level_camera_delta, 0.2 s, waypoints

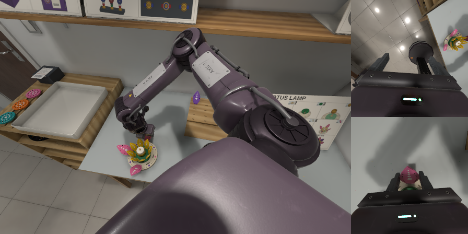R -150 642 359, 5 96 26, 99 0 -16, 50. L -460 295 -8, 0 100 0, 71 0 71, 110. Base. Head -45 54. Camera 716, 0 81 59, 100 0 0

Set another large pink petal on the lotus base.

R492504491497500501490 L501500501500500500500 B500500500 E504500
